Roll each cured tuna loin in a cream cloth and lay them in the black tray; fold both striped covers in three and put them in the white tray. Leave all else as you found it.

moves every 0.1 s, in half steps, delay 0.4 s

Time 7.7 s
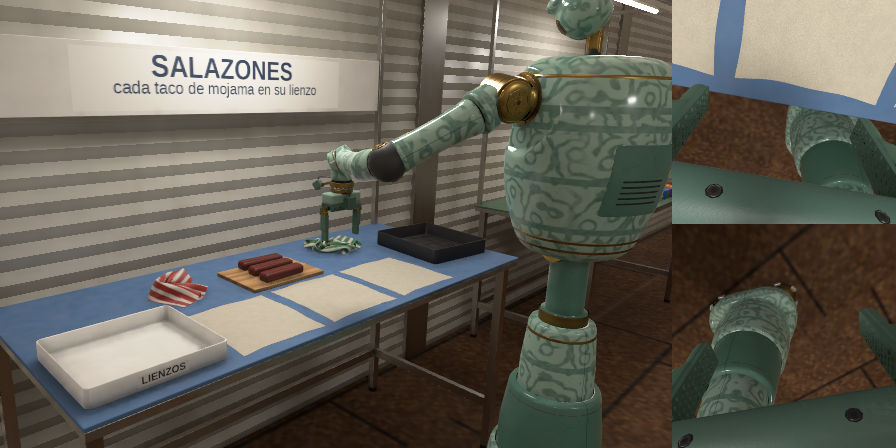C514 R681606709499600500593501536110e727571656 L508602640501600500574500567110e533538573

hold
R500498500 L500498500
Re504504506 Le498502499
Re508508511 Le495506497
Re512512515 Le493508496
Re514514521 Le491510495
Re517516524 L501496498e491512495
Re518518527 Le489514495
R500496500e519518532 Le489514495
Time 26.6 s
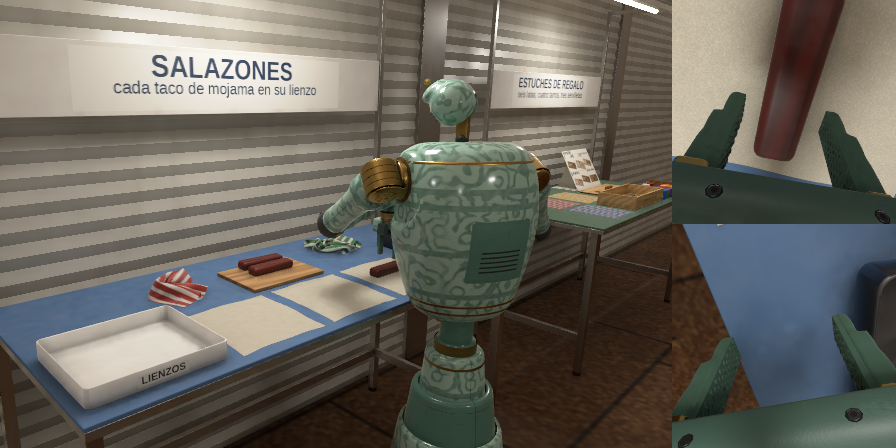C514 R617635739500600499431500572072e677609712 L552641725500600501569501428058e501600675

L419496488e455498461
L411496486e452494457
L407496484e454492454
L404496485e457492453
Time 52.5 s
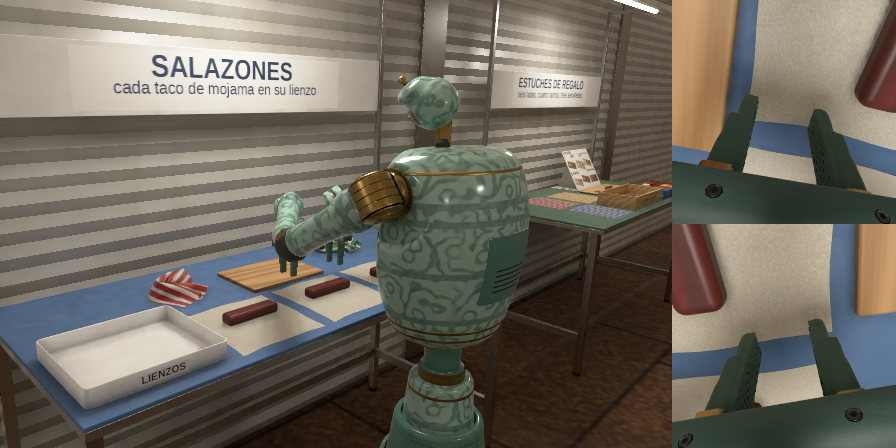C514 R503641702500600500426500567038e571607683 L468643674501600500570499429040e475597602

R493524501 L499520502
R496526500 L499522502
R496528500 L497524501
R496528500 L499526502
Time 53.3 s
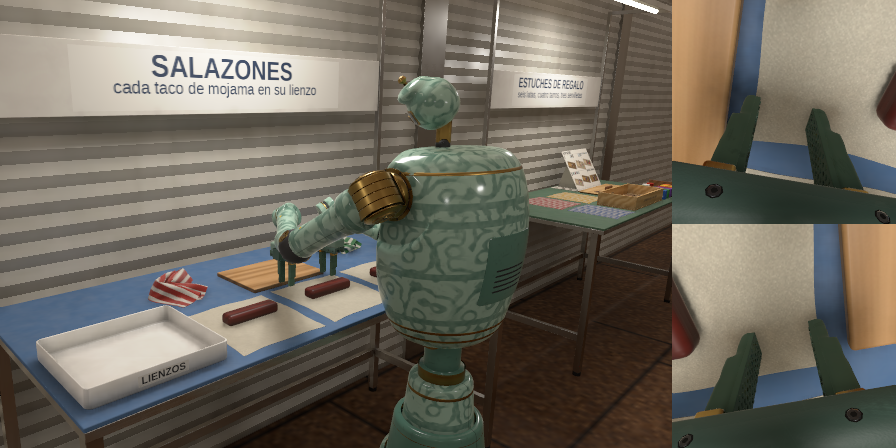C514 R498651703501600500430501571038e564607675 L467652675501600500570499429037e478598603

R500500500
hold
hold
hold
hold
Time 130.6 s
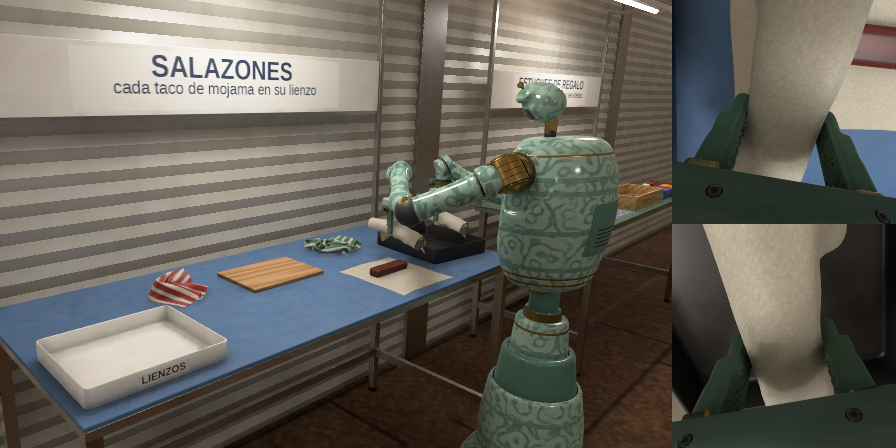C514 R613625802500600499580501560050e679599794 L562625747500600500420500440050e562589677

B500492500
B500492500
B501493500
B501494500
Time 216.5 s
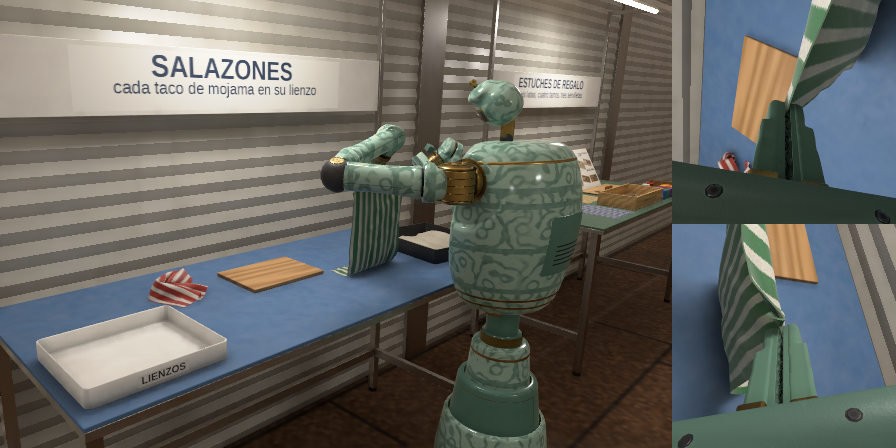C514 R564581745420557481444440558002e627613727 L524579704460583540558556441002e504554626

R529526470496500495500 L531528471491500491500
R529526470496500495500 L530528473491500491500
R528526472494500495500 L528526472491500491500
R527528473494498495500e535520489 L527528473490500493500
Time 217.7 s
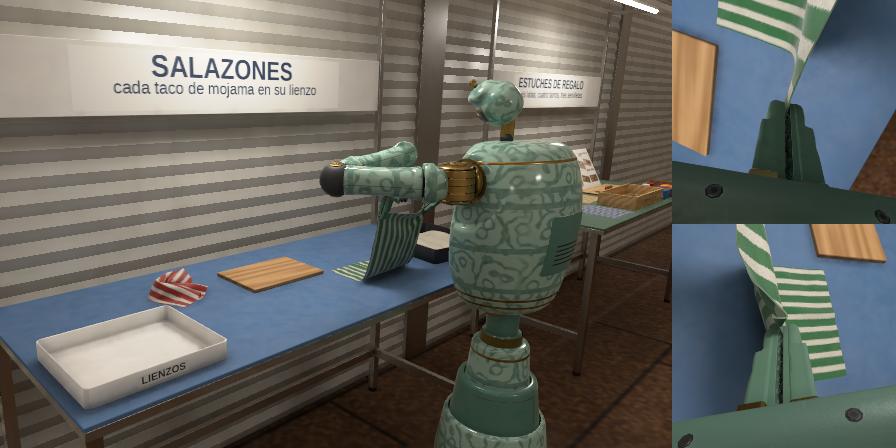C514 R582600727426562474438454564002e646628715 L542598685477595523566532432002e504556623

R514534485493500492500 L514532487491500491500
R511536488495502488500 L509534491493500492500
R509540491498502486500 L505538494494500495500
R508542493498502486500 L505542494496500495500
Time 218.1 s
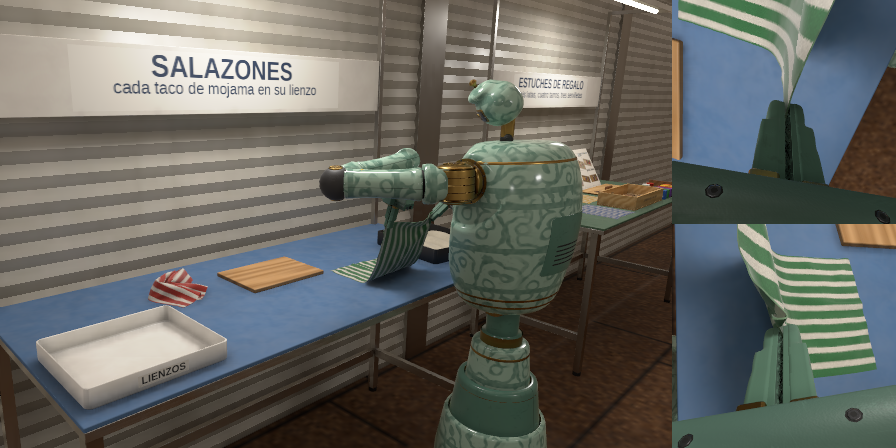C514 R587606722430565471436460566002e652631710 L547605680482597517568525430002e504559622

R508544493496502487500 L505542494496500495500
R508546493496502487500 L505544496496500495500
R505546494498504486500 L505546496496500495500
R505550496498504486500 L504550497496500495500
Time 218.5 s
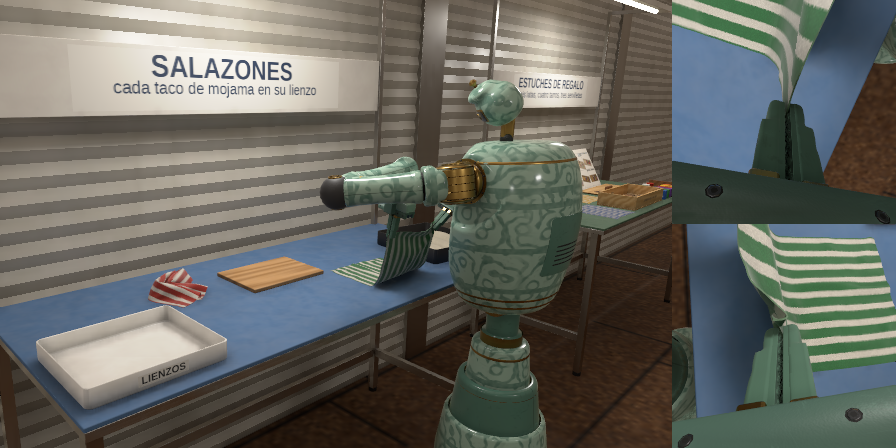C514 R589614719435570469434468568002e657633705 L549613678487599512569517429002e504565622

R503540499499502488500 L502540496496500495500
R503522499 L501520498
hold
hold
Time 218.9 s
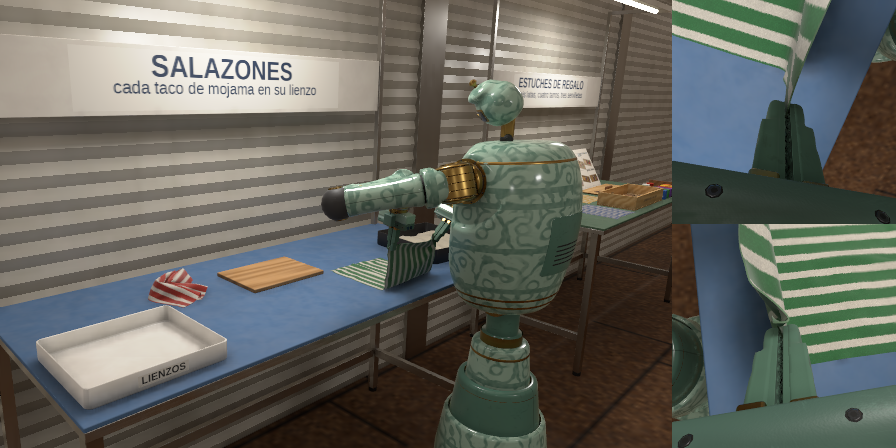C514 R590624718442575469432476570002e660634700 L550623677491599508569512429002e505573620

hold
hold
hold
R499498502
hold
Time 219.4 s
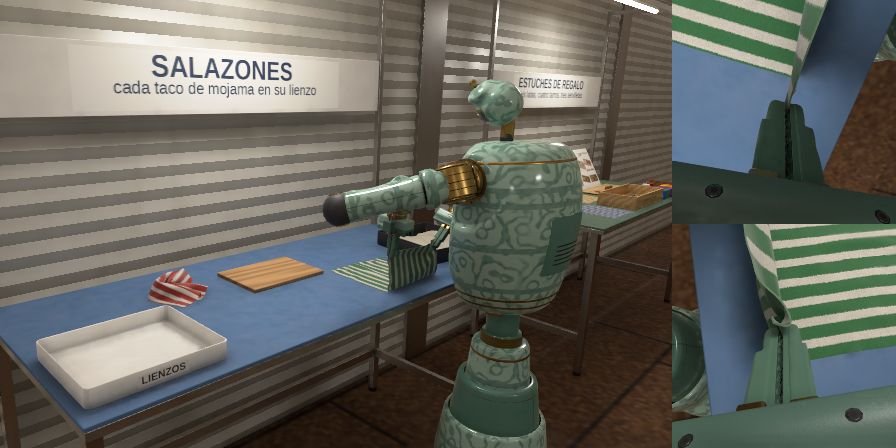C514 R591629718444577469432479570002e661634697 L550627677492599507569510429002e506576619

R500500500
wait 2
R497500505491508495500 L495500504497500496500
R495502511485518490500 L490502511495500493500e504508502
R494504512484520487500 L487504516493500492500
R494506512484520487500 L487506516491500491500
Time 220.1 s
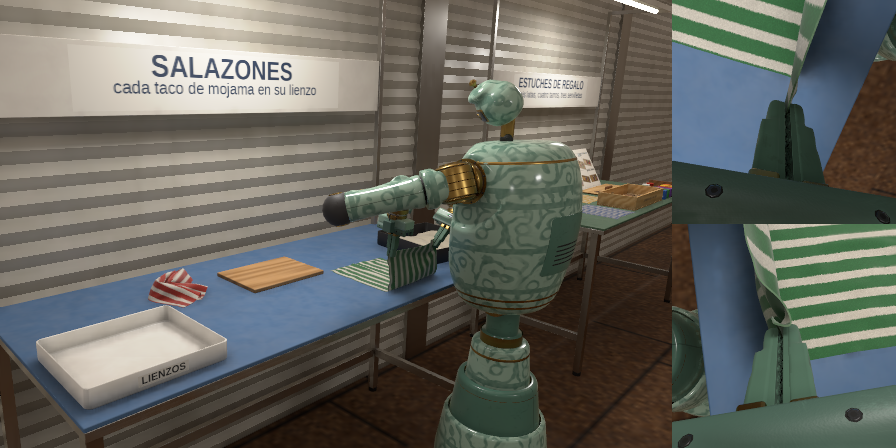C514 R591629718444577469432479570002e661634698 L550627677492599507569510429002e506576619

R493506514483520489500 L488506514493500492500
R491508513483520489500 L487506516492500494500
R492508512483520489500 L486508515492500494500
R493508514484520487500 L486508515493500492500
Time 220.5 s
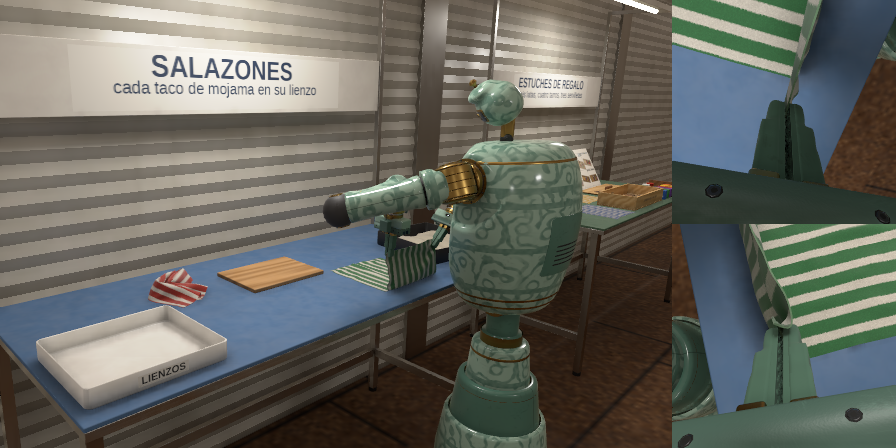C514 R590629720446578467438490578002e659633699 L548627679497600503570505429002e506577620

R492508516484522487500 L487510516491500491500
R490512515482524486500 L485510517491500491500
R490514515482524486500 L485512517491500491500
R489512517482524486500 L485514517491500491500
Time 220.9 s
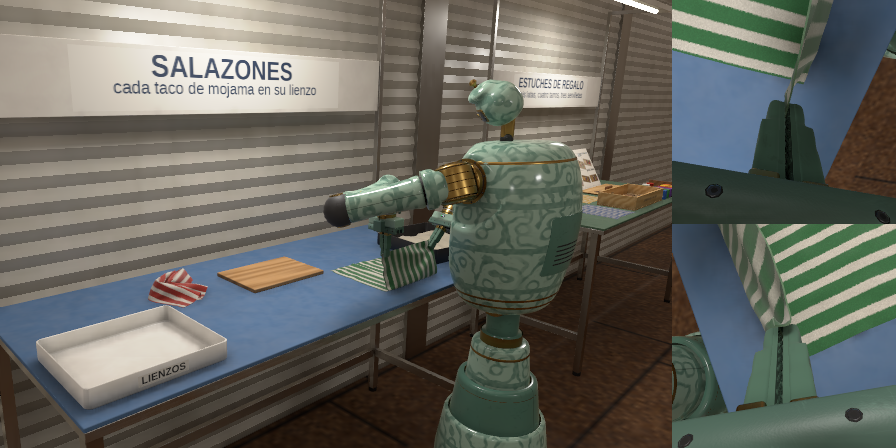C514 R588631723448578465450505587002e656633700 L545629683502600497570496428002e507578622

R489514517482524486500 L485516517492500494500
R489516517483524485500 L485516517492500494500
R490516515483524485500 L485518517491500491500
R491516513482524486500e490498506 L486518515491500491500
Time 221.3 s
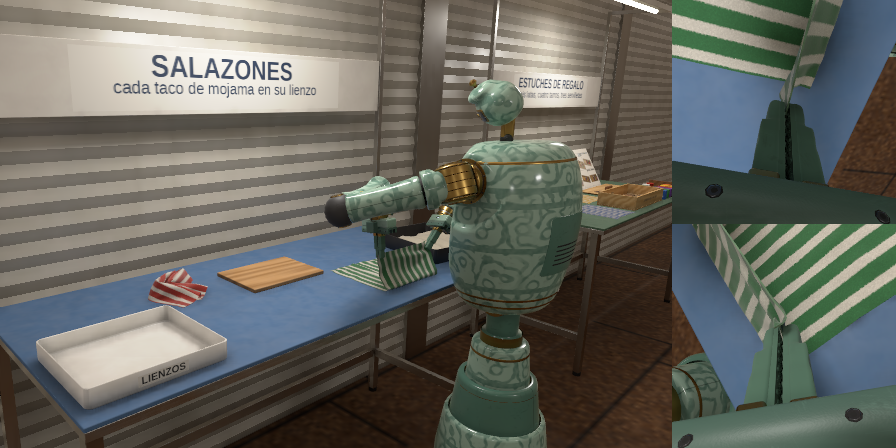C514 R585634726450578463467522592002e653632702 L542631687509599490569486429002e507579625

R492516512484522487500e494498508 L486518513493500492500
R492514512487522486500e494496508 L488518514493500492500
R491514509487520486500e492496507 L489518512492500494500
R491516509484520487500e492498507 L490520511490500493500
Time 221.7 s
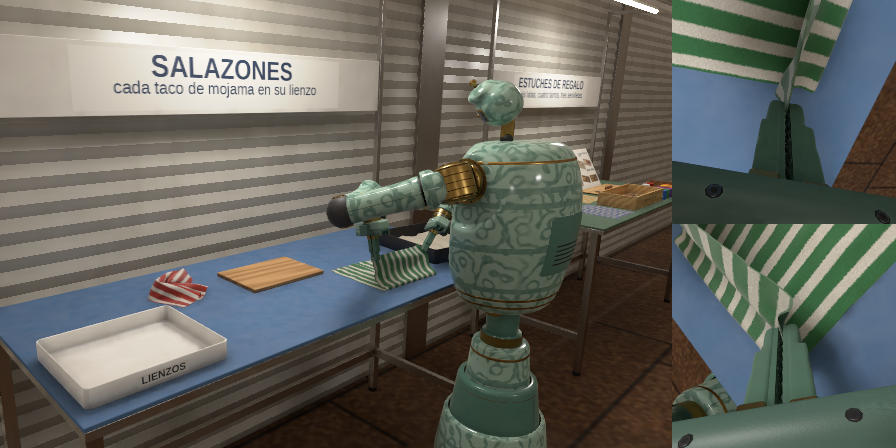C514 R583637730452579462487537592002e649631703 L539635690516597483568477430002e509580630

R493518510484520487500e493498505 L489520512491500491500
R495516511487520486500e490496502 L491520513493500492500
R495516509487520486500e490496502 L493520510492500494500
R495516506487520486500e494498504 L494520508492500494500
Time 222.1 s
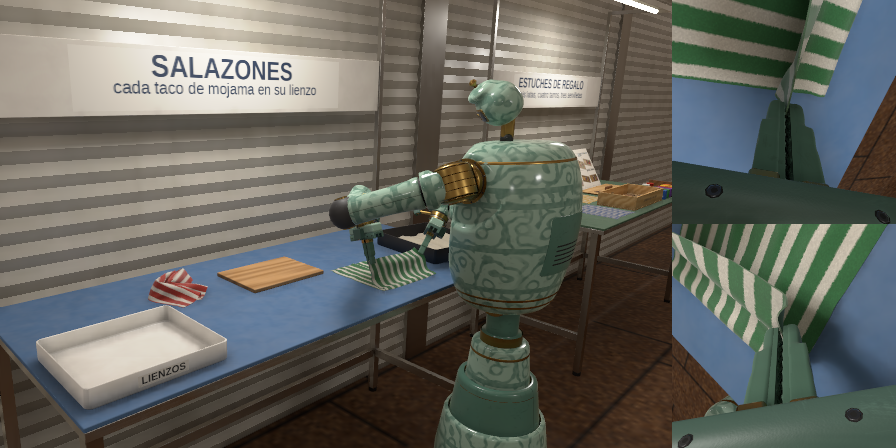C514 R581641732453579460505548588002e648630705 L536639693521595477566469432002e511582634

R495516506487520486500e495498504 L491520509493500492500
R496516507488518489500e496498503 L492520507493500492500
R497516505489518490500e496498500 L495520506494500495500
R498518504490518488500e496498500 L495522506494500495500
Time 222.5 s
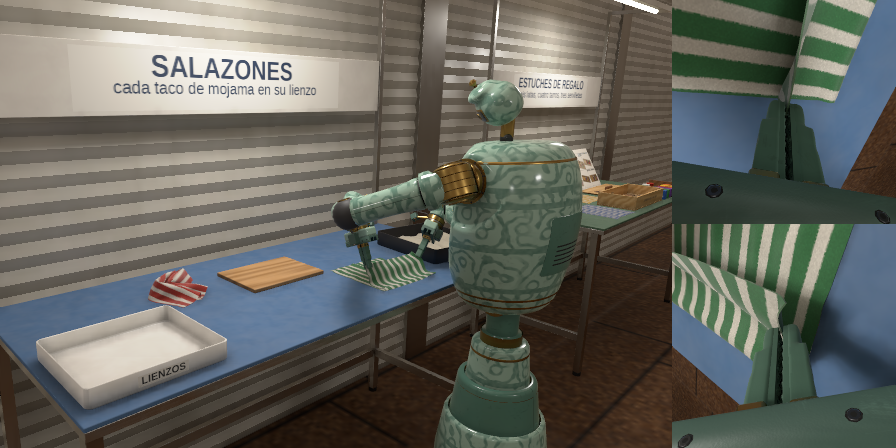C514 R579644734455579458523556580002e646630706 L534644696527592471564460434002e513584640

R498516504489518487500e496498503 L495522506492500494500
R498518504489516490500e498500504 L497520505493500492500
R500516500490510497500 L499512502
hold
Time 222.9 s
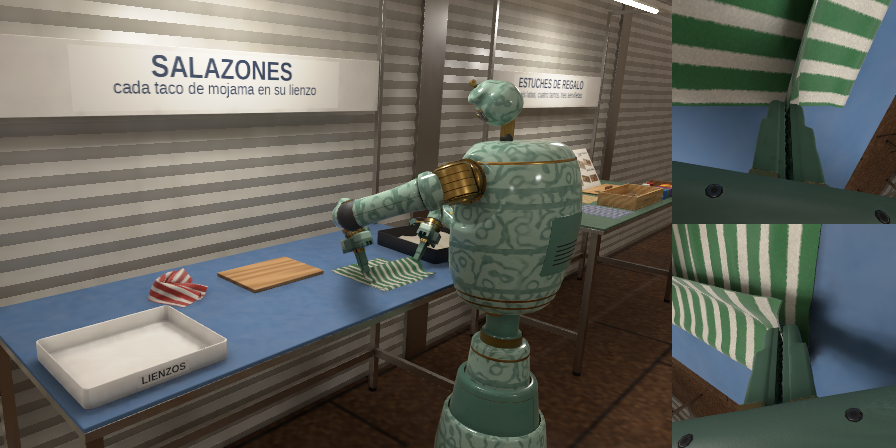C514 R578648736456579456539560570002e645629706 L532649698532588466561453437002e517586645

R500510496495502506500
hold
hold
R496510500 L493500505
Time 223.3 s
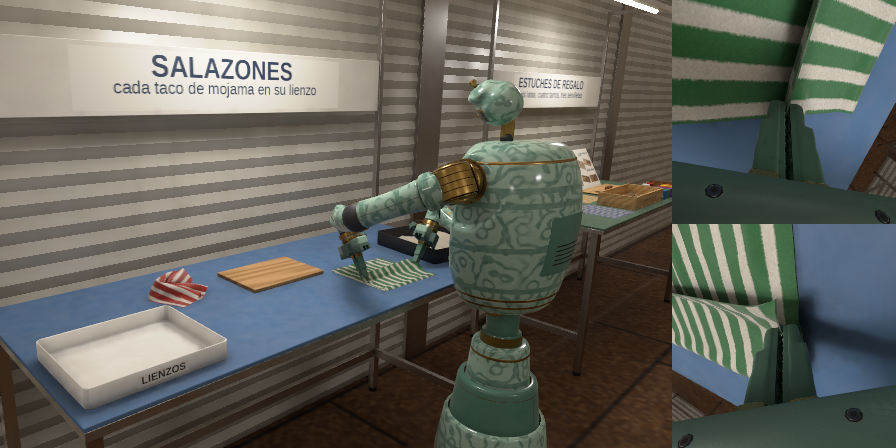C514 R578650737460581457552559562002e645629709 L532653699537585462559447439002e520588650

R491510504 L488500510
R487512507 L486502513
R486512509 L486502513
L491502509
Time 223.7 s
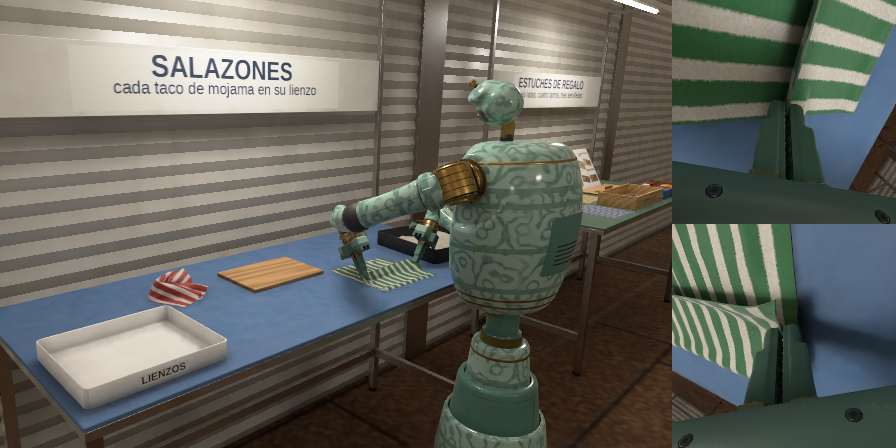C514 R578650737461581457552558562002e645629709 L532653699537585462559447439002e520588650

hold
hold
hold
hold
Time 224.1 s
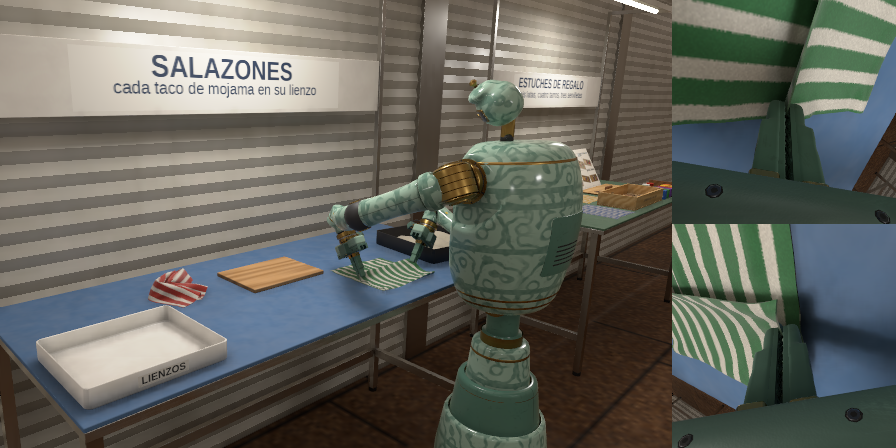C514 R576650739460582458553558562002e642628709 L529653701537585462559447439002e522588653

R496508494494500508514 L495496504498500499514
R493504492494500508517 L494494508499500502517
R495496493 L491492513504500505500
R498490499 L487488516509500509500
R502482505 L483486516511500510500
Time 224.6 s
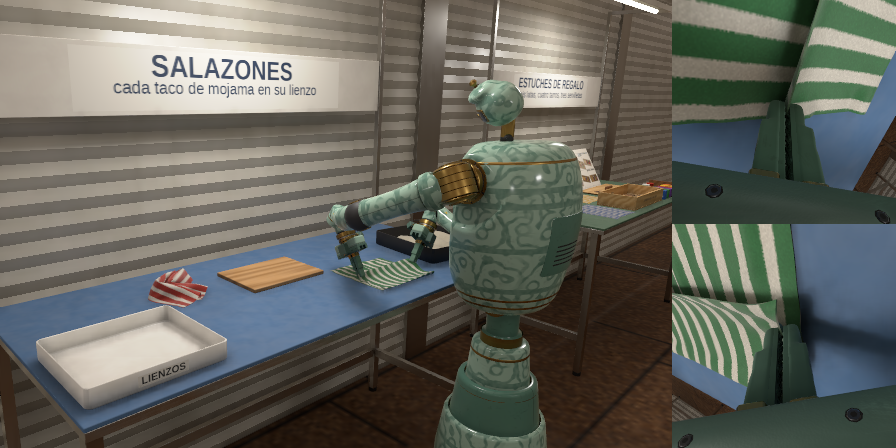C514 R576650739460582458553558562002e642628710 L529653701537585462559447439002e522588653

R508476511497500505505 L482484518512500511505
R509478514 L485484517511500513500
R505482512499496502500 L486486515510500512500
R503486508506486501500 L487488511509500509500
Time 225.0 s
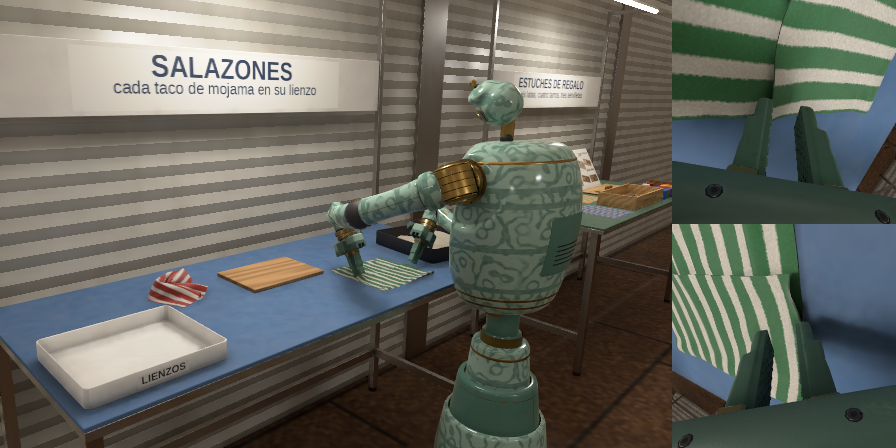C514 R575650739459580456552560561019e642628709 L527652704534587464561451437019e522587654

R500488504513474500500 L491488509508500506500
R500488504516470499500 L494488508506500505500
R497488505516470499504 L494490508506500505504
R496490507515468501500 L493490510506500505500
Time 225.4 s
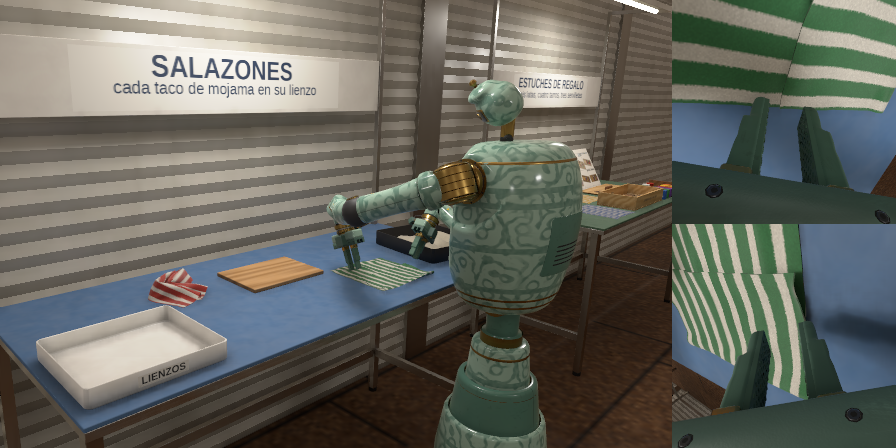C514 R576645741458579455550562561024e643627714 L523648707526592472564462434024e520585652

R495490506515468501500 L495488509506500505500
R495490506516468499500 L495488509506500505500
R494488508516468499500 L495488509506500505500
R491488509516470499500e497476541 L495490509505500507500
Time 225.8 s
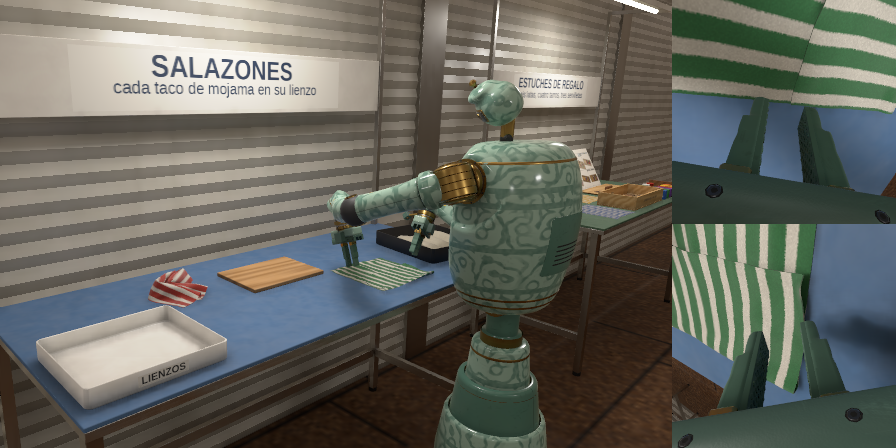C514 R576643742467584456537554576028e644625722 L521646709522595477566468432028e519584651

R491490509515470501503 L495490509505500507503
R489490508515468501500 L498490508506500505500
R487490507516468499500 L498490508506500505500
R486490509516470499500 L500490509506500505500
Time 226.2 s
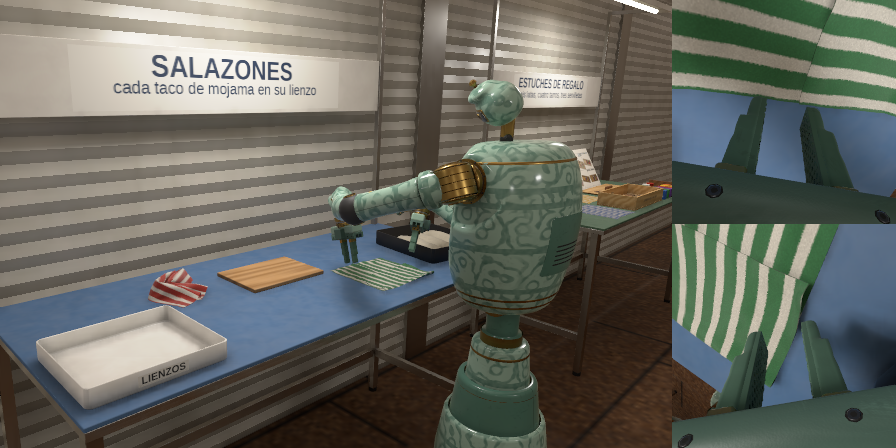C514 R575641744478589460516544588028e644621731 L520644712518597481567474431028e518583650

R484492510515470501500 L499490511506500505500
R482492509515468501500 L500490509506500505500
R480492508516468499504 L500490509506500505504
R478492507516470499500 L500490509505500507500
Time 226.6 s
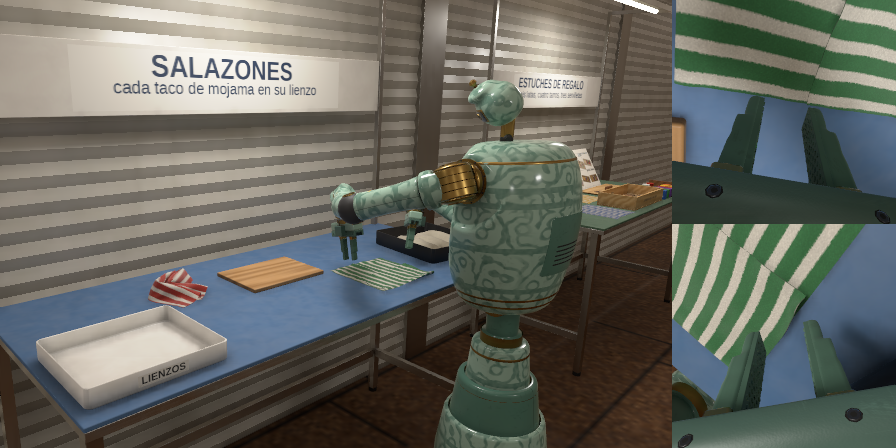C514 R572639746487593467495533594031e642616738 L519642714513598486568480430031e517582649

R476492508515470501500 L500492509505500507500
R476494508515468501500 L503492508506500505500
R474494507516468499500e470484493 L503492508506500505500
R470496505518468500500e465488484 L503492508506500505500
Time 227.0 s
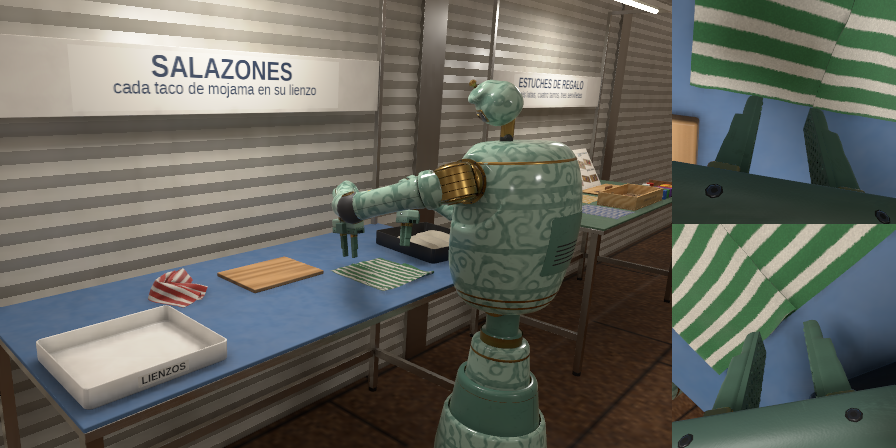C514 R569637748494597476472522594035e637610742 L519640716509599490569486429035e516581649

R468496506517470502503e466488483 L503492508506500505503
R468496506515470501500e468486484 L505492507508500506500
R469496504515472501500e471488483 L505494507506500505500
R479498501511482501500 L503496504503500504500
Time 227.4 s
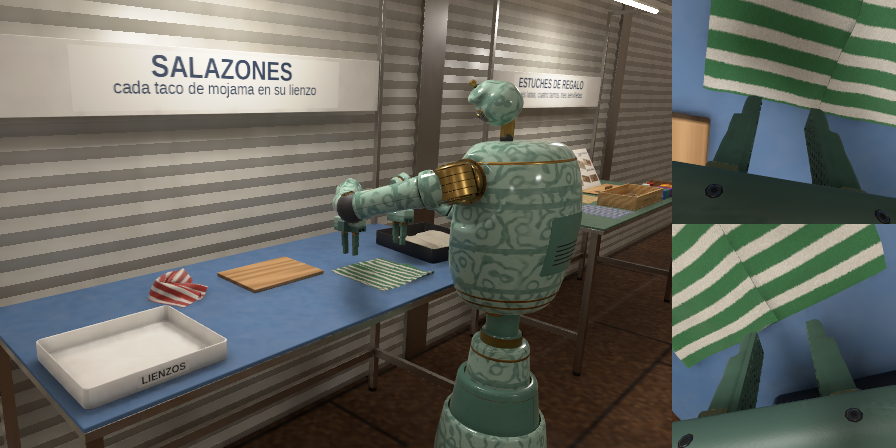C514 R563636750498599486451511586035e631606742 L519638718505600494570493429035e516581648

R493500501504494500500
R500500500
hold
R501498498
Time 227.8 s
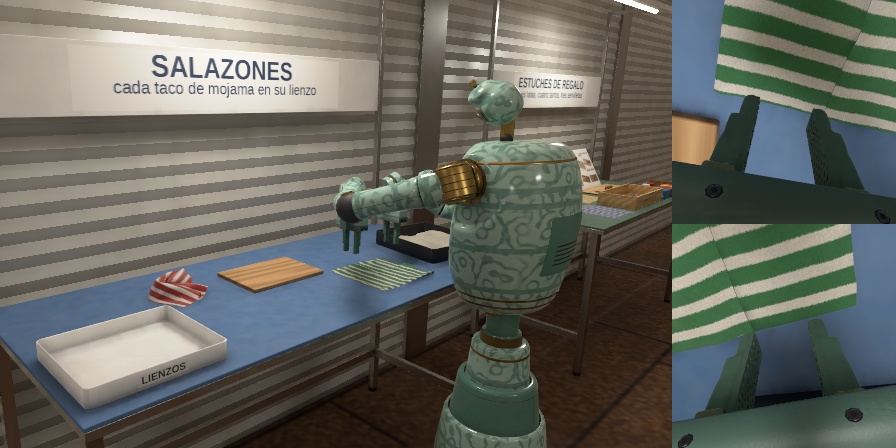C514 R556636751500600498433501574038e624603739 L520637720500600499570499428038e516581647

hold
hold
R502500496
hold
R501498498
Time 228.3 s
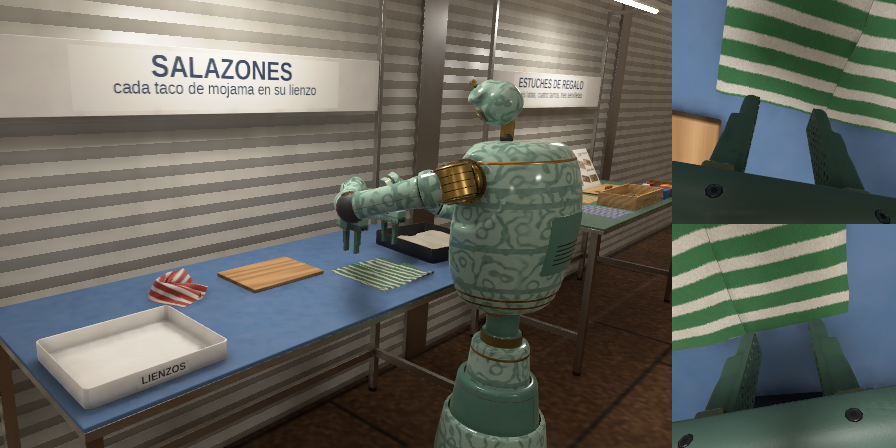C514 R555636751500600500431500572038e623602738 L520637720500600499570500428038e516581647

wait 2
R482526513e477504470 L487526516
R463554524 L474554534
R459564524 L467564537502500501500
R462556521502498501500 L473554531
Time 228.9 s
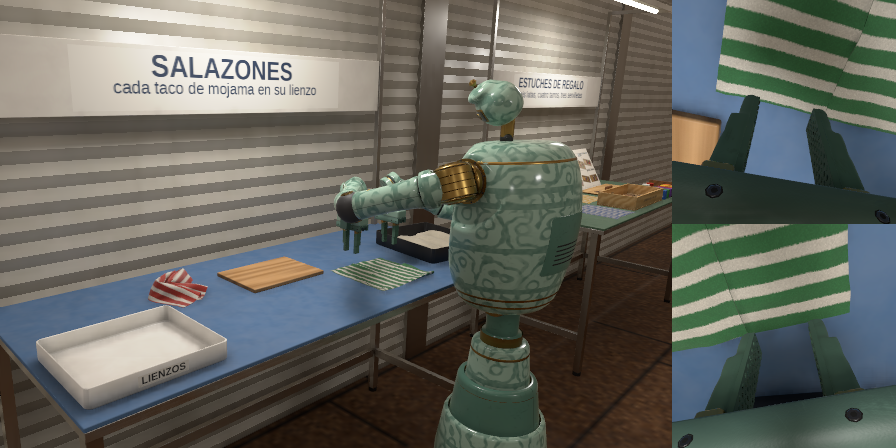C514 R555635751500600500431500572038e623603738 L520637720500600499570500428038e516581647

R473544513 L482544522
R483536507 L488536514502500501500
R491528504 L492528507
R497522501 L496522503
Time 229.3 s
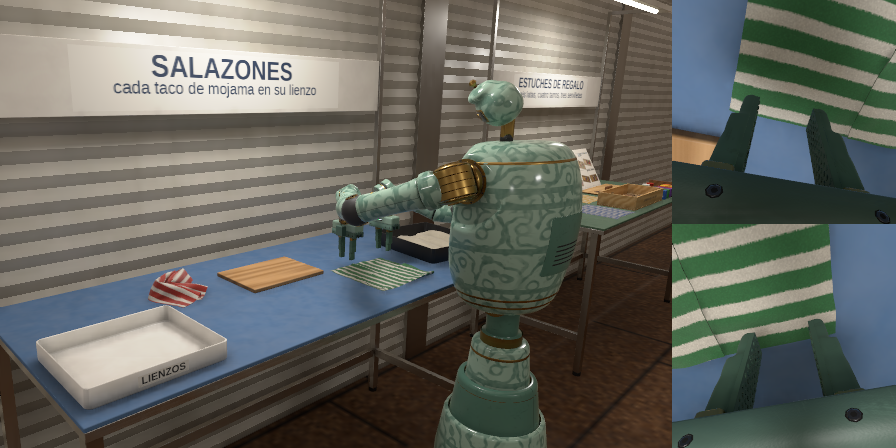C514 R548646756501600499431501572038e614600729 L515647726500600499570500428038e522585655

R500518500 L500518500
R501516498 L501516498
R500510500 L500512500
R500506500 L500506500
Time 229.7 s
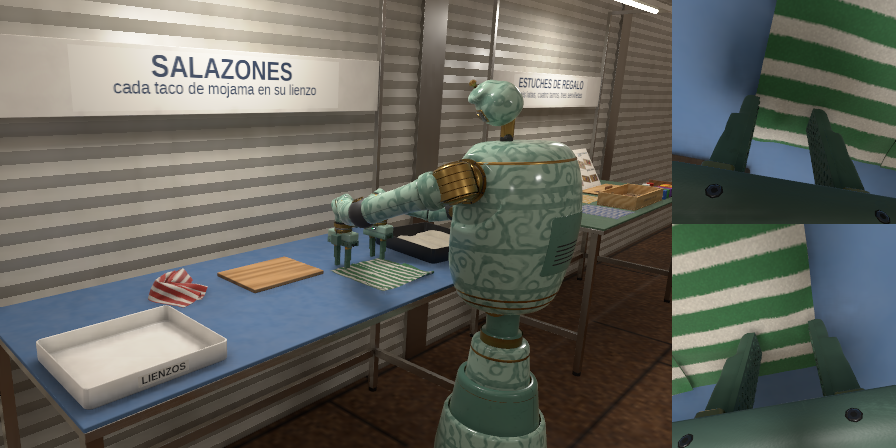C514 R545653757500600500430500571038e611597727 L513654729500600500570500428038e525587658

R500508500
hold
hold
L500508500
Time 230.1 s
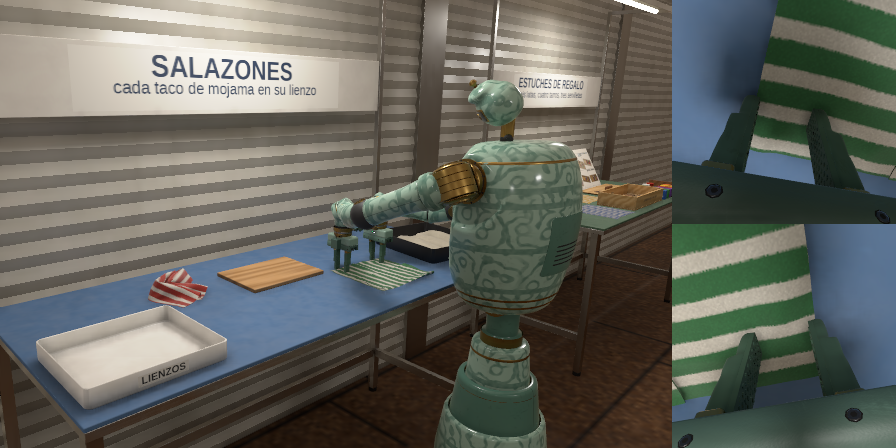C514 R545656757500600500430500572038e611597727 L513657729500600500570500428038e527588659

R503508499500500500494 L500508500500500500494
hold
hold
hold
R502508501498500499494 L501508498500500500494
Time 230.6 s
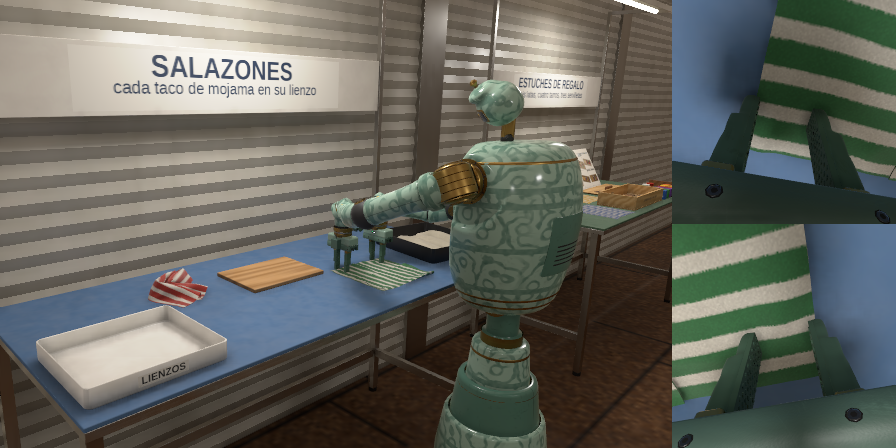C514 R545656757500600500430499571038e610596727 L513657729500600500570500428038e527588659

R503508499
R504508497500500500494 L501508498500500500494
L502508496
R506508496501500498495 L503508495500500500495
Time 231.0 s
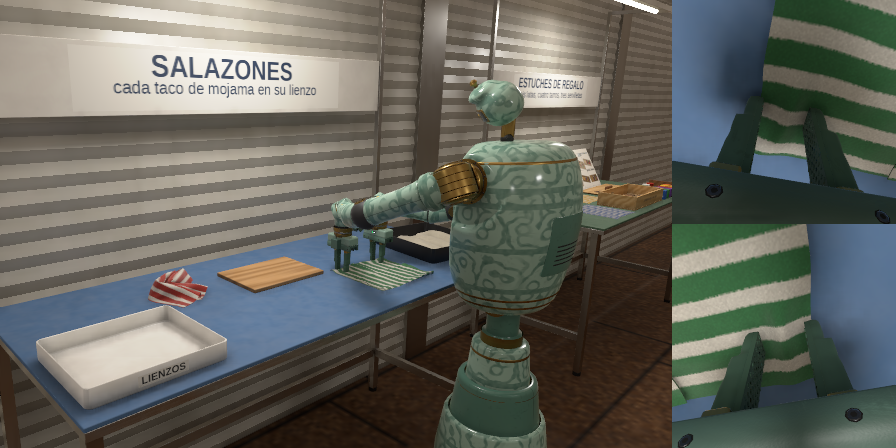C514 R545656757499600500430499572027e611597727 L513657729500600500570500428027e527588659

R507508495 L505508494
R507508495498500499495 L505508494499500502495
R507508495498500499500 L505508494
R507508495498500499496 L505508494498500499497
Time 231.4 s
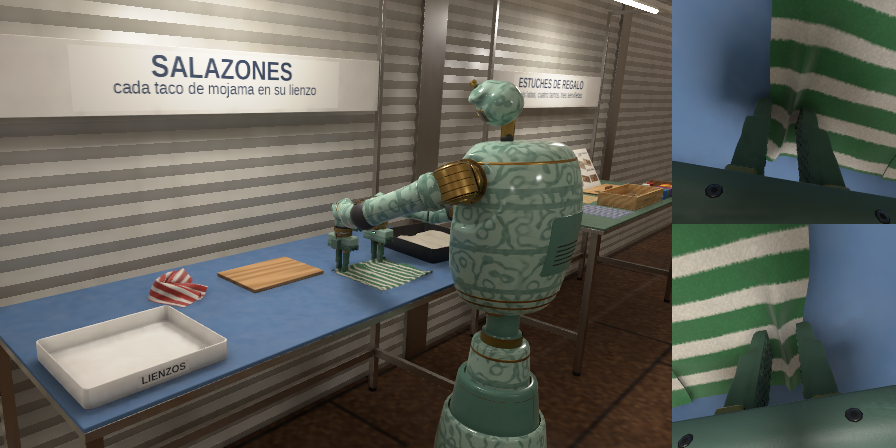C514 R545656757499600500430499572016e611598726 L513657729500600501569501428016e526589659

R508508493 L506508492
R509508491 L507508490500498500495
R511508492 L507508490
R511508492 L507508490
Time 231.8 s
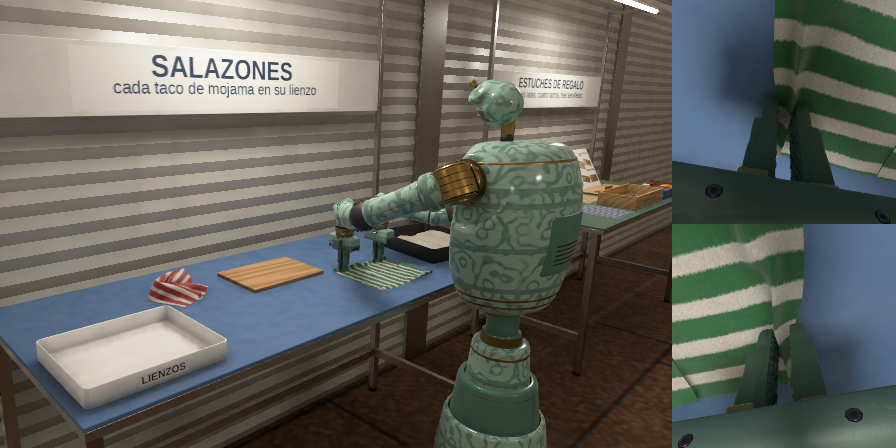C514 R546656756499600501430499571006e612599726 L514657728499600501569501428007e526589657

hold
hold
hold
R504506497 L502506496
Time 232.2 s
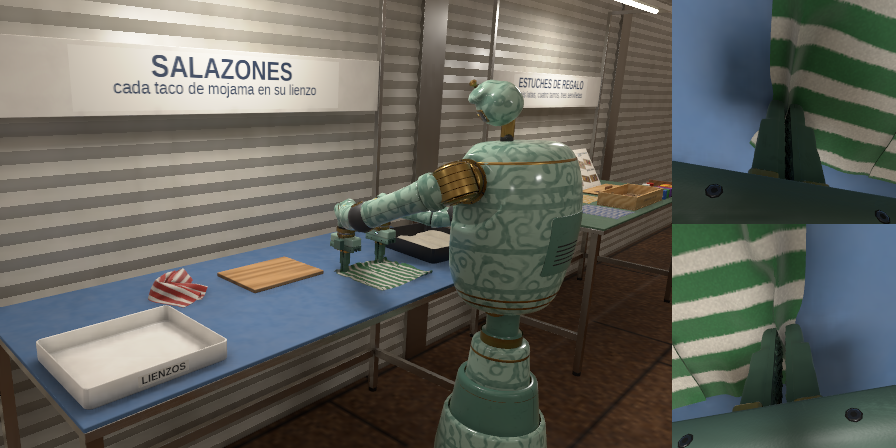C514 R547656754499600500430499571005e614602725 L515657727499600501570501429002e525590655

R504490497503500499500 L503488495500500500500
R505472496504500502500 L505470491503500504500
R506458492504500505495e519512512 L505456489504500505500
R508456488504500505500 L509454487504500505500
R513460489506500505500 L514456487506500505500
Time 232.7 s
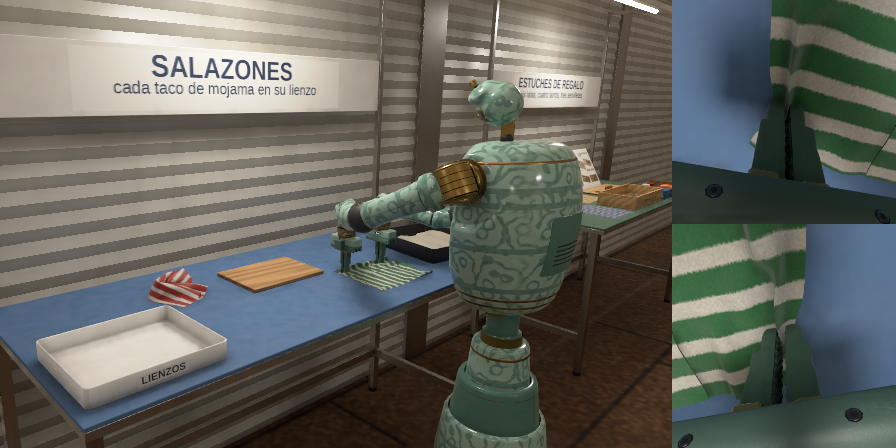C514 R547656754499600500430499571005e614603725 L516657726499600501570501429002e524590655

R515464483508500506500 L518460482508500506500
R520466479507500508500 L523466478507500508500
R524472474507500508500 L525470473507500508500
R524480474506500505500 L527478473506502505500
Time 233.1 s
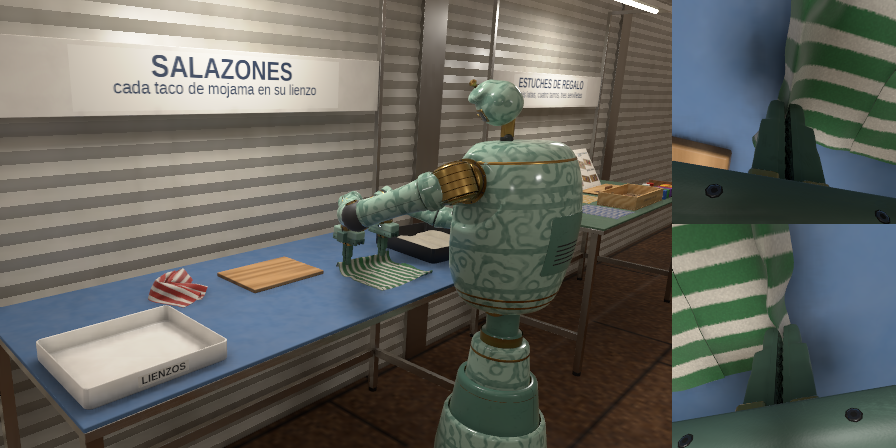C514 R549647752496600504430494571002e618606727 L517648724495600505570506429002e520588650

R524486476506500505500 L524484476506500505500
R523488478506500505500e529518508 L524488476506500505500
R523490478506500505500e529516508 L524490474506500505500
R524492476506500505500e528516503 L524492474505500507500
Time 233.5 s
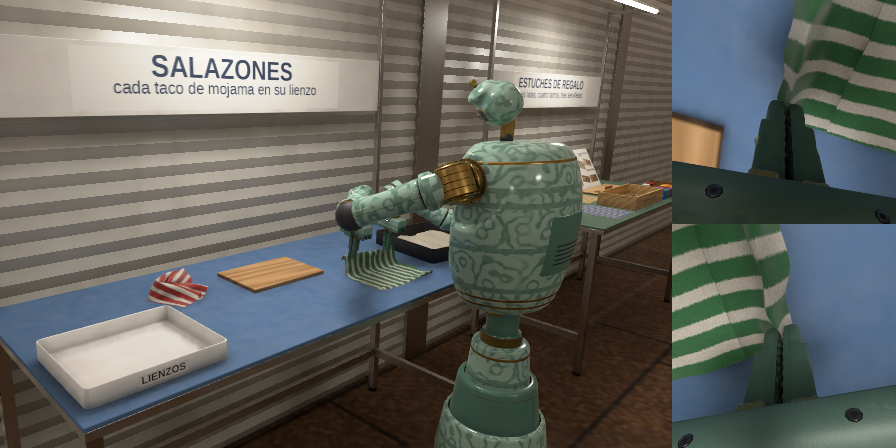C514 R553641748490599510431485571002e625611728 L522641719489599511569515429002e515586642

R522494475506500505500e525516499 L524496474505500507500
R522500475504500505500e526516498 L524500474504500505500
R521504477504500505500 L524504476504500505500
R521508477504500505500 L524508474504500505500
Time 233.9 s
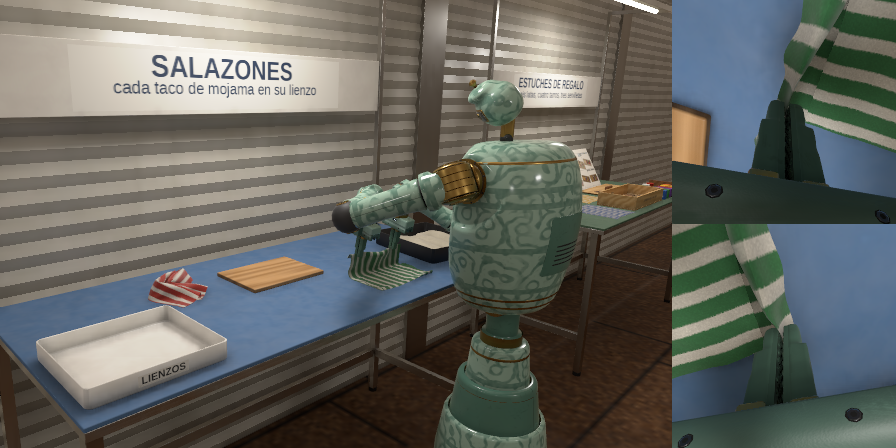C514 R558638743485598515432479570002e631615729 L527638714485598516568522430002e513585636

R524510476504500505500 L524510474504500505500
R523512478504500505500 L524512476503500504500
R521516477 L524518476503500504500
R521520477502500501500 L521522477
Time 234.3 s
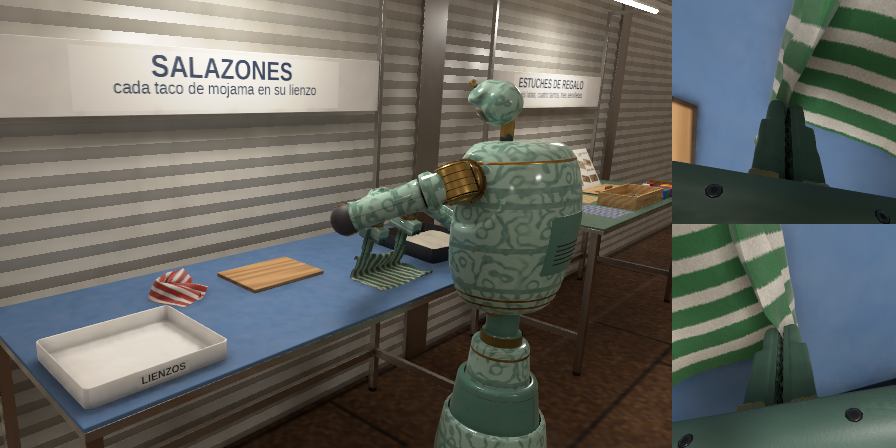C514 R562638738481596519433473569002e637619728 L532638708481596520567527431002e512586632

R521524477 L521526477
R520530479e527518478 L521532477
R517536480e524518474 L520538479
R514540485496500495500 L515544483494500495500
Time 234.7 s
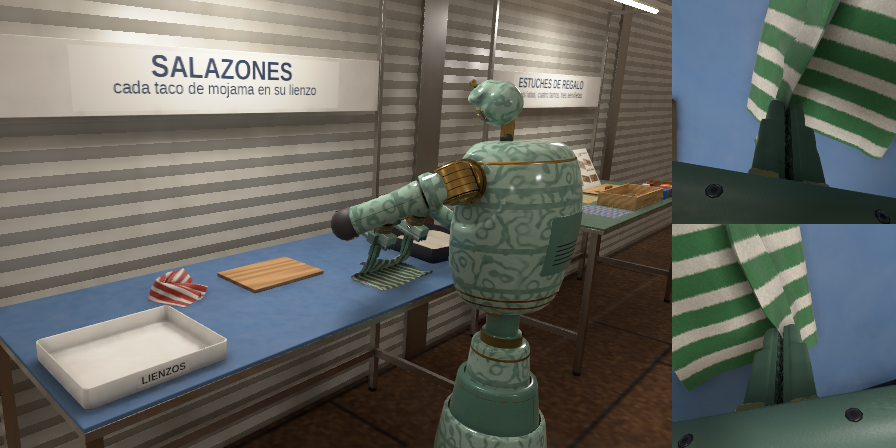C514 R567641733479595521434470568002e642623724 L537642703478595522566531432002e512589628

R513540489491500491500 L512544486489500490500
R506526492493500492500 L505528494
R502510496
L503500499
